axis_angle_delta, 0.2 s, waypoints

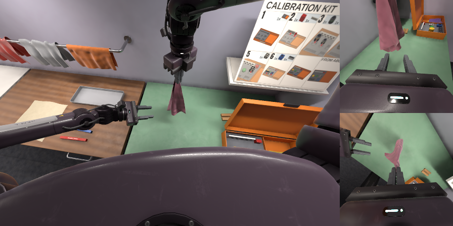R 453 -74 367, 0 0 -100, 58 -82 0, 2. L 411 68 191, 20 -90 -40, -98 -14 -16, 40. Base. Head -6 62. Camera 120 -5 712, 47 -5 -88, -10 -99 0

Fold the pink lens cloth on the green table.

right position: 0.0 0.0 0.0; rotation: 0.20 -0.44 0.88 0.1; gripper: 0.0
left position: 0.5 -2.8 -0.3; rotation: 0.13 -0.73 -0.67 7.0
base: 0.0 0.0 0.0
